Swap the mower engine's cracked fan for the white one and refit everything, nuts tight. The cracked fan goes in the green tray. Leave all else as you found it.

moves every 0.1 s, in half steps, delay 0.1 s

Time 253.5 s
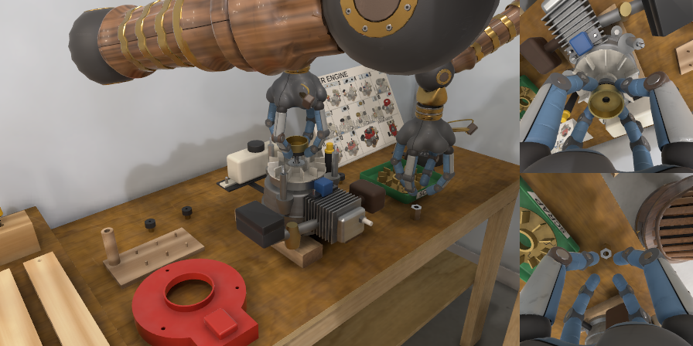C526 R591631486500600500431500427040t500470679i530500679m500530679r470500679e680505491 L513599481499600500440499420045t500532677i533501677m500468677r468500677e441524407

L499498494
hold
hold
R500522498500498500500 L501508496
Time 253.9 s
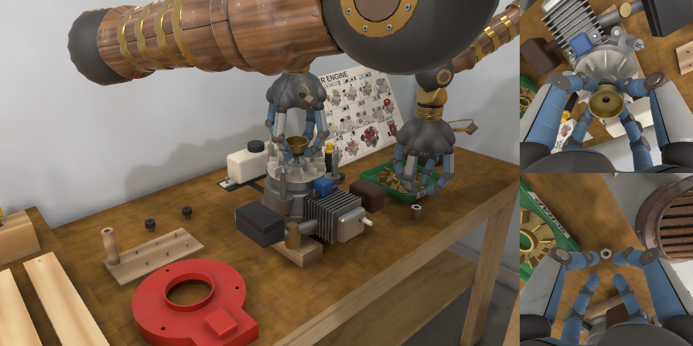C526 R591631487500600500431500427040t500470679i530500679m500530679r470500679e680505491 L513599480499600500440499420045t500532677i533501677m500468677r468500677e440525406

R502544498500494500500 L501518496e502508500
R503552497500494500500 L498522498e502508500
R500548498502496500500 L498522498e504512501
R500542498 L499520496i467501481m500533481r532503482e502514498
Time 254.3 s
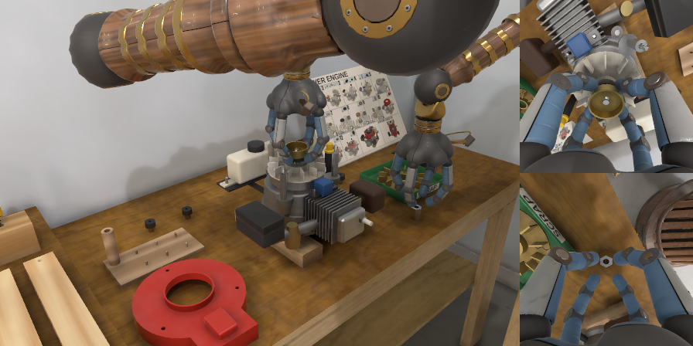C526 R592640487500600499434500425040t500470679i530500679m500530679r470500679e679511491 L513603480499600500440499420045t500532677i533501677m500468677r468500677e441526406

R500534498t500503500i498500500m500497500r503500500 L501518496t500481490i474501487m500526487r525502487e502512498
R501520496t500509500i492500500m500492500r509500500 Lt500493497i491500496m500509496r509501496
R499508496t500512500i489500500m500488500r512500500 L498498498t500501500i501500500m501500500r500499500
Rt500512500i488500500m500488500r512500500 Lt500501500i501500500m500499500r499500500
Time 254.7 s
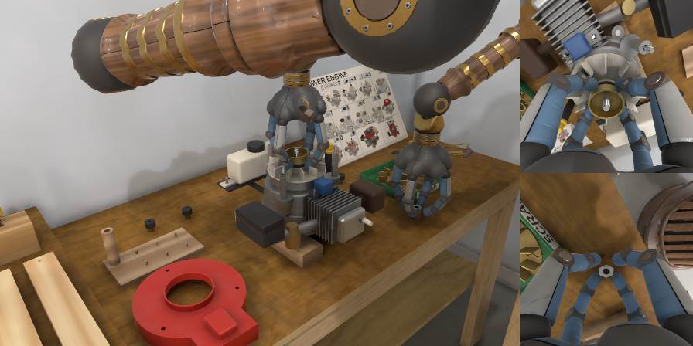C526 R592647487500600500434500425030t500476679i526500679m500525679r475500679e677517491 L514606480499600500440499420047t500533678i533500678m500467678r467500678e441528406

R498498498t500504498i495500497m500494497r506500497 Lt500501500i501500500m500499500r499500500
Rt500510493i485500490m500484489r517499489 Lt500502500i501500500m500498500r498500500
Rt500519487i473500481m500471480r529499480 L498496498t500506500i505500500m500494500r494500500
R498488498t500524484i467501477m500466476r535499475 L498474498t500507500i507500500m500492500r493500500
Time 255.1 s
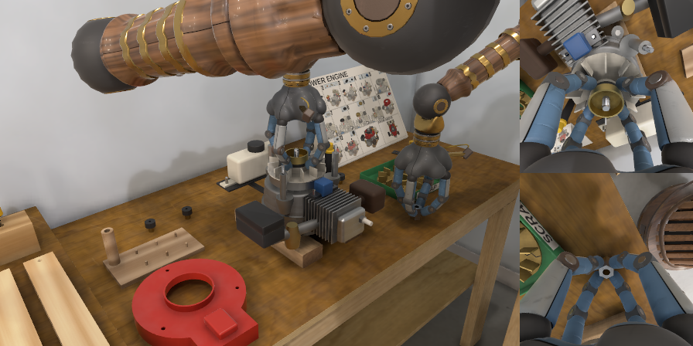C526 R592647487500600500434500425019t500481678i520499678m500520678r480501678e677517491 L513606480499600500440499420052t500536678i536500678m500464678r465500678e441528406

R498476498t500524484i467501477m500466476 L501450496t500505501i507500501m500494501r494500501
R500464498r534498475 L501428496i504500501e495464505
R500458498i468501478m501466476 L497418493t500504501i504500501m500496501r495500501e495458505
R500458498 L489418485500498500500t500509500i509500500m500491500r491500500e485456493
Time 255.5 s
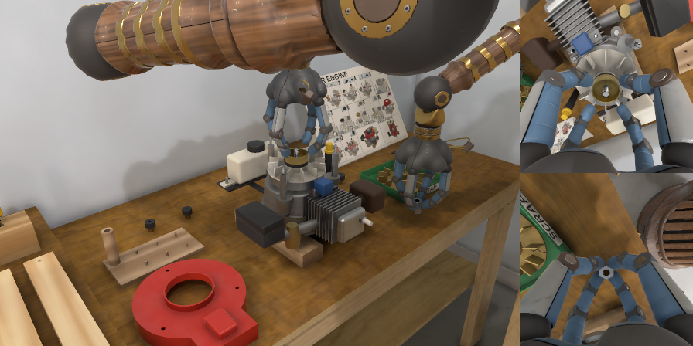C526 R592641487500600500434500425018t500482678i519499677m499519678r481501678e678514491 L513594480499600500440500420065t500542679i543500679m500457679r458500679e440523406

R500464498 L476428470t500514500i514500500m500486500r486500500
R498478498 L453454445500496500500t500517500i517500500m500483500r483500500
L435480422500494498500t500516500i517500500m500483500r483500500
L425496412498492498500e439502405
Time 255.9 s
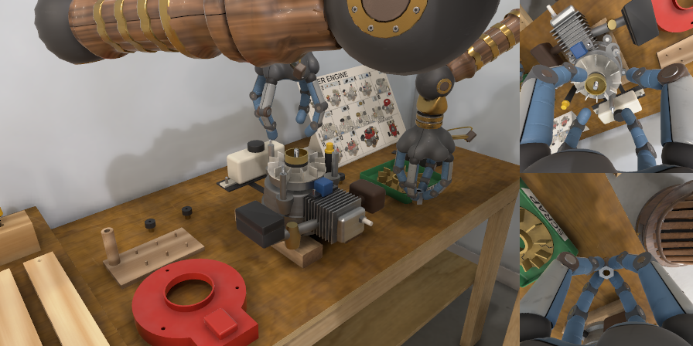C526 R592636487500600500434500425018t500482677i519499677m499519678r481501678e679509491 L506581472499600501442500419098t500559679i558500679m500442679r442500679e434515400

L424500410498492500500
L426500410498492502500
L427502410498492500500e459506397
L427512412498492500500e463508389
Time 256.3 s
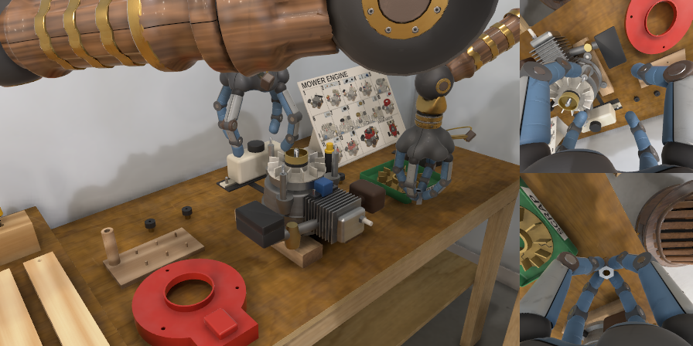C526 R591636487500600500434500425018t500482677i519499677m499519678r481501678e679509491 L489581452500600501447501415114t500567679i566500679m500433679r434500679e421516378

R500498498i468502478r534496476 L429526415498492500500e471516389
L434546420498492500500e480522395
L440562428498492502500
L448576437500492502500
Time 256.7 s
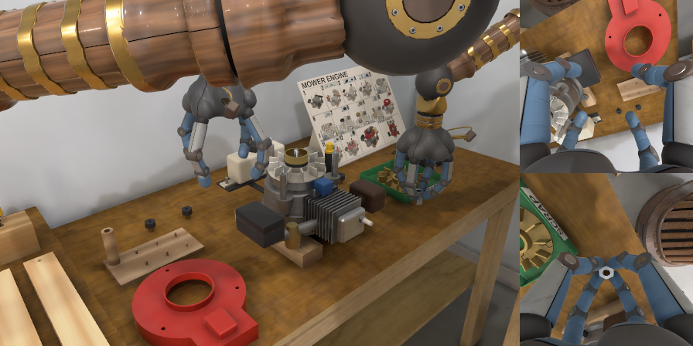C526 R591636486500600500434500425018t500482678i519499677m499519678r481501678e679509491 L474589435500600501452501412114t500567679i567500679m500433679r434500679e414519352

L455584445500492500500
L458588448498492500500
L458588448500492502500e510536435
L460586450500492502500e511532439
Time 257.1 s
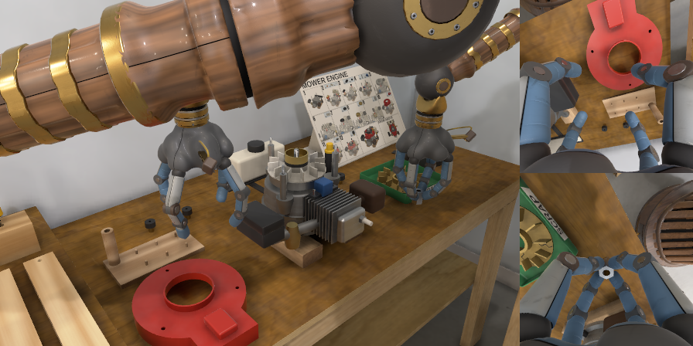C526 R591635487500600500434500425018t500482678i519499677m499519678r481501678e679509491 L463608423500600500458500409114t500567679i567500679m500433679r434500679e414529333

L463578453500492502500e512530443
L471560463
L481540475500496500500
Ri469503478r534495475 L491520486500498500500
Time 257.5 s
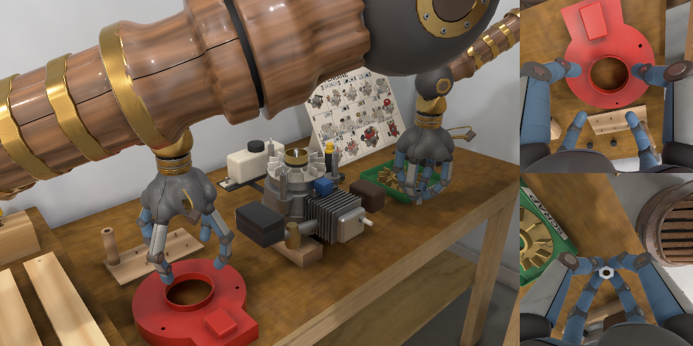C526 R591635486500600500434500425018t500482678i519499677m499519678r481501678e679509491 L456624414500600500462500408114t500567679i567500679m500433679r434500679e416535320

hold
L502498498
hold
hold
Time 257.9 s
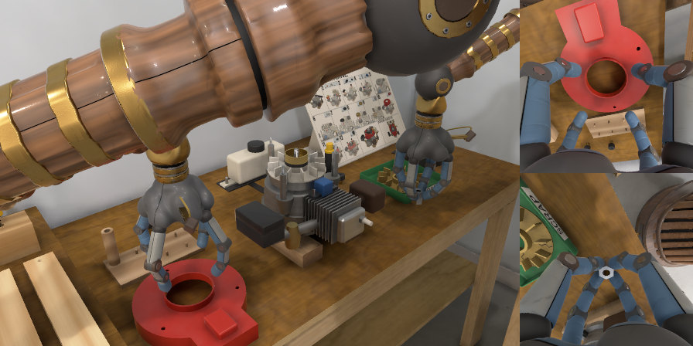C526 R591636487500600500434500425018t500482678i519500677m499519678r481501678e679509491 L455626413500600500462500407114t500567679i567500679m500433679r434500679e417537317

hold
R502498498
L502498500
R502500498
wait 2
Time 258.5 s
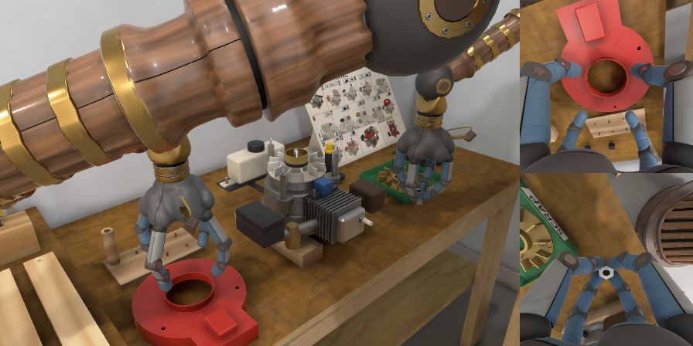C526 R592636487500600500434500425018t500482678i519500677m499519678r481501678e679509491 L455626413500600500462500407114t500567679i567500679m500433679r434500679e417537318

hold
R500474498 L501522496
R498448498500496500500e500460502 L501546496
R486430497500486500500e489442506 L499552496
R472422496500474500500e471436510 L501548496
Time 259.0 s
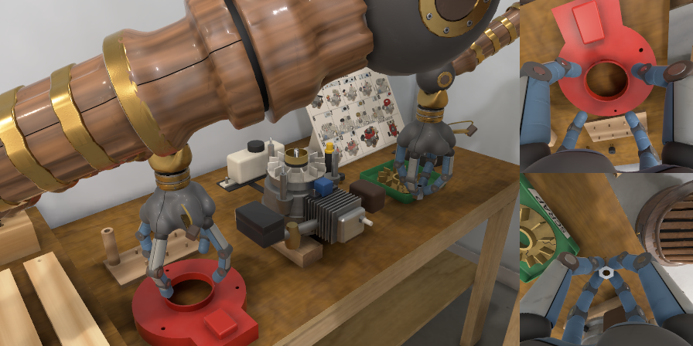C526 R591628486500600500436500423018t500482678i519500677m499519678r481501678e679501491 L455632413500600500462500407114t500567679i567500679m500433679r434500679e418541318

R450418495500456500500e451436516 L501542496
R430420493498438500500e436440521 L500536498t500497500i497500500m500503500r503500500
R422420491498430500500i469503479m502466476r535494475e424442520 L500522500t500492500i492500500m500509500r508500500
R422422491500428500500e429446515 L500508498t500488500i488500500m500512500r512500500
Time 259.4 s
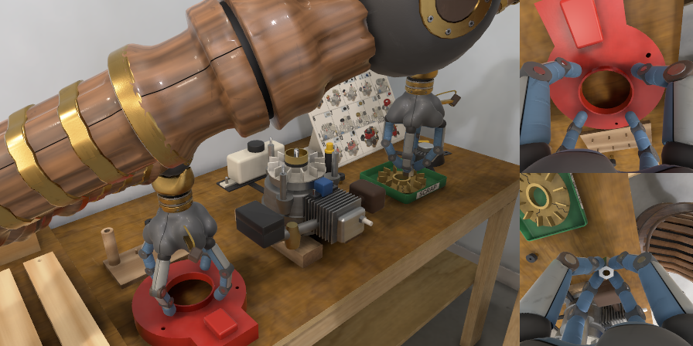C526 R581613486500600500463500407018t500482678i519500677m499519678r481501678e671490494 L455641413500600500462500407113t500566679i566500679m500433679r434500679e420544318

R422422491500428500500e432452512 Lt500488500i488500500m500512500r512500500
R420422491500428500500e432462510 Lt500499500i498500500m500502500r502500500
R420422493500428500500e435468508 L500500498t500491497i486500496m500514496r514500496
R420428493500428502500e433478506 Lt500480493i471500490m500530490r529501490
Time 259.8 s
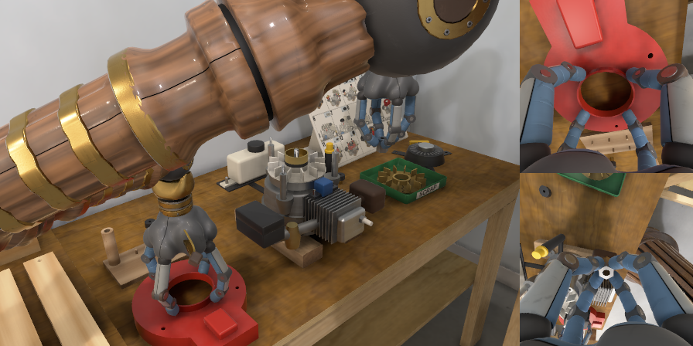C526 R563595484500600500518500402018t500482678i519500677m499519678r481500678e655478497 L455642413500600500462500407095t500557679i558500679m500442680r443500679e420545318

R414436491500426502500e429488507 L502490498t500472490i460500485m500540485r539500485
R408446490500424500500e420498509 L502478498m500538486
R400462488500424500500e410508509 L502464500t500474491i462501486
R396478488500424502500e404522508 L502454500r537501486
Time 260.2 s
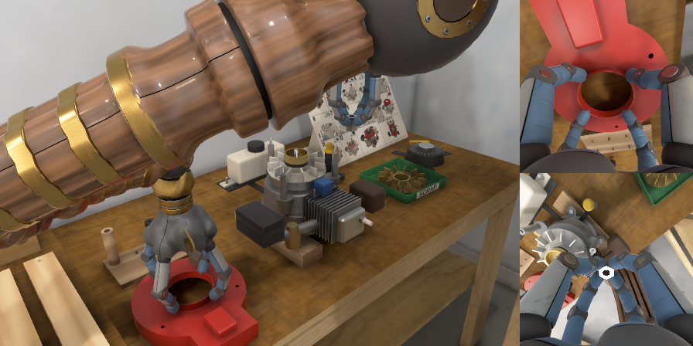C526 R543581483501600500569500428018t500482678i519500677m499519678r481500678e639474498 L455640412500600500463500407092t500555678i556500678m500444678r445500678e420544317

R396492489500428502500e403530505 L502454498
R404502491500434502500e405536502 L502462498
R430524493502452502500e426538500 L504478499
R460546495502470502500
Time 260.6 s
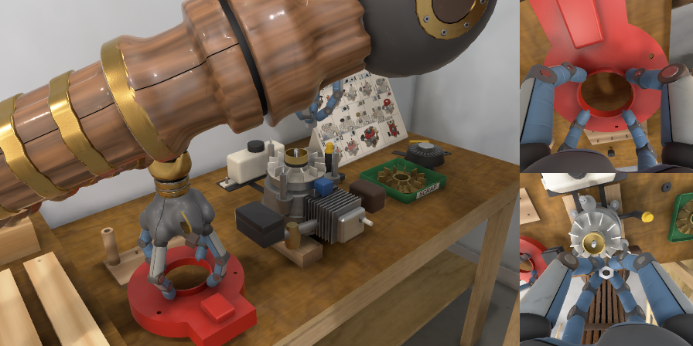C526 R519579481501600499597499475018t500481678i519500677m499519678r481500678e618480500 L455631412500600500463500407092t500555678i556500678m500444678r445500678e418540317

R486550499502486502500
R500544500
R506524499
hold
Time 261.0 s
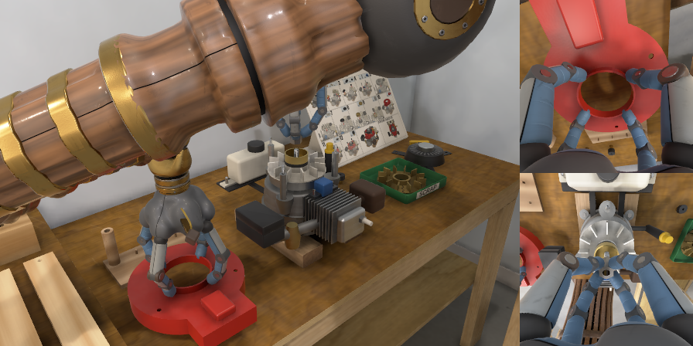C526 R513589481501600500599499489018t500481678i519500677m499519678r481500678e611488500 L455631412500600500462500407092t500555678i556500678m500444678r445500678e418539317

Rt499524484i470504480m503466476
R502498498
L502496500
L502496500
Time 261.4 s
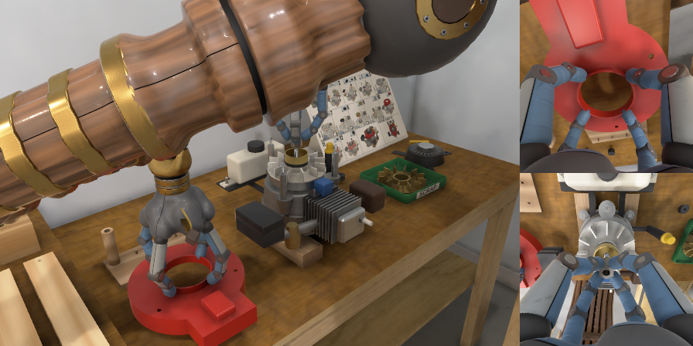C526 R514590480500600500599500488018t500482678i519500677m499519678r481500678e612488500 L455631412500600500462500407092t500555678i556500678m500444678r445500678e418539317

L502496500
R506498501 L504496501
hold
hold
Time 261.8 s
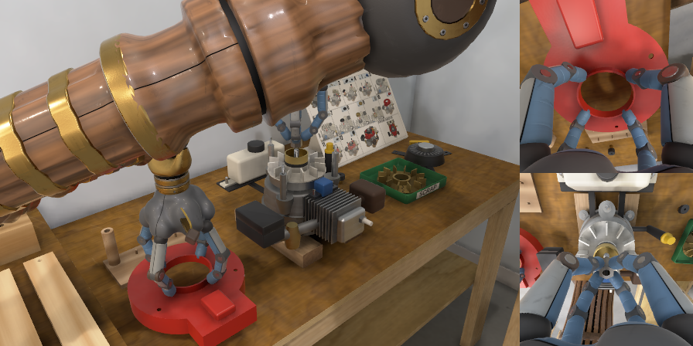C526 R514590481500600500599500488018t500482678i519500677m499519678r481500678e612488500 L455631413500600500462500407092t500555678i556500678m500444678r445500678e418539317

hold
R502506498e492500498
R503514497
R503514497
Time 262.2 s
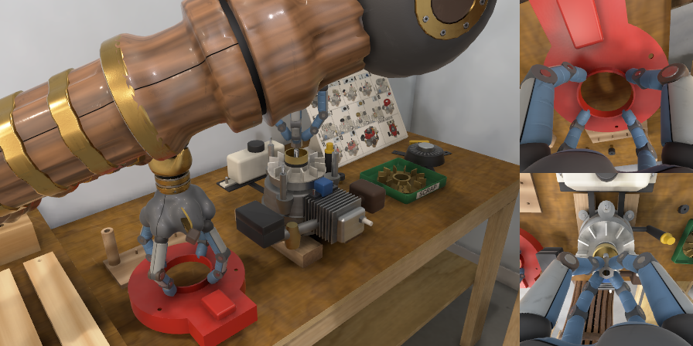C526 R514591481500600500599500488018t500482678i519500677m499519678r481500678e612488500 L455631413500600500462500407092t500555678i556500678m500444678r445500678e418540317

R502512498
hold
Rt499524484m504466476r535493474
hold
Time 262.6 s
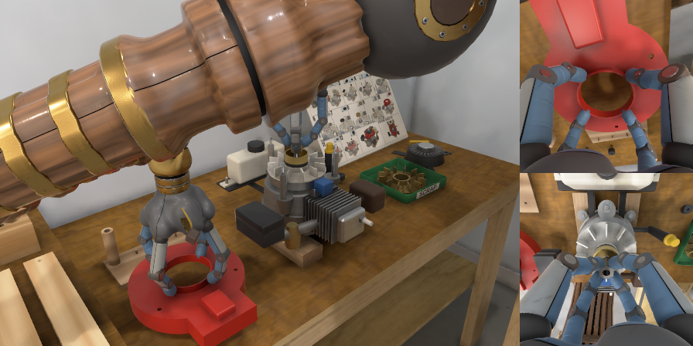C526 R514594480500600500599500488018t500482678i519500677m499519678r481500678e611490500 L455631413500600500462500407092t500555678i556500678m500444678r445500678e418540317

hold
R502504498 L502474498
R502510498 L502452498
R504510499 L502432500
R504508499500506500500 L502422500e488458508
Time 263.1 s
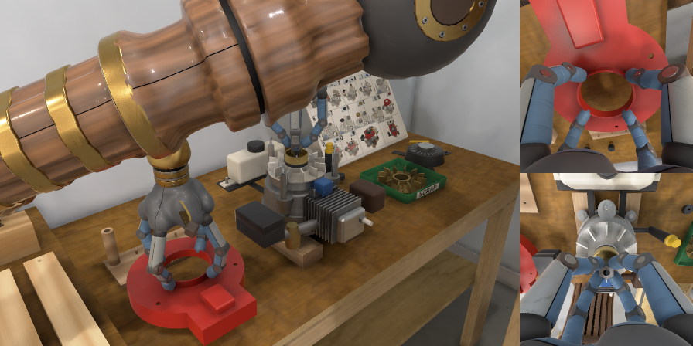C526 R514595480500600500599500488018t500482678i519500677m500519678r481500678e611490501 L455626413500600500463500407092t500555678i556500678m500444678r445500678e417537317

R502504498500538500500 L502416498e487450505
R504502499500574500500 L502416498i462502486r537502486
R504500499500588500500e494498499 L504416501
R504500499500590500500 L502418502
